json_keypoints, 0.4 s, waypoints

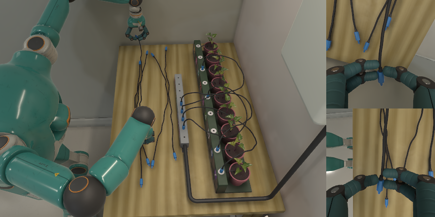R 441 -85 112, -15 26 -96, 99 4 -14, 6, tips 0 -12 129, 12 11 130, -12 11 131. L 450 554 93, -3 1 -100, -97 -24 2, 6, tips 0 12 129, 12 -10 130, -12 -11 131. Base. Camera 504 -645 1009, 4 62 -78, 100 -7 -1
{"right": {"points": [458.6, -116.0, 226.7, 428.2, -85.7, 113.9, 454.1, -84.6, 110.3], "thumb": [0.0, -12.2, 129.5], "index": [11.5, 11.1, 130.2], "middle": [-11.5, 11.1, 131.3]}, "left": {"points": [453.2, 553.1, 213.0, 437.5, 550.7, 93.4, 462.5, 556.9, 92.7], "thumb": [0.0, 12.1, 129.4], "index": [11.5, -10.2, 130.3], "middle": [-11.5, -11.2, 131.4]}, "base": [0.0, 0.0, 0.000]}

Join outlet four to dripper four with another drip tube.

{"right": {"points": [528.9, -148.0, 278.8, 497.9, -76.8, 186.8, 516.8, -79.2, 180.8], "thumb": [0.0, -8.7, 128.2], "index": [11.5, 8.1, 129.2], "middle": [-11.5, 6.1, 129.3]}, "left": {"points": [496.1, 546.7, 268.3, 487.7, 538.5, 148.5, 505.8, 546.9, 148.3], "thumb": [0.0, 9.0, 128.0], "index": [11.5, -7.9, 129.4], "middle": [-11.5, -6.4, 128.7]}, "base": [0.1, -0.1, 0.000]}
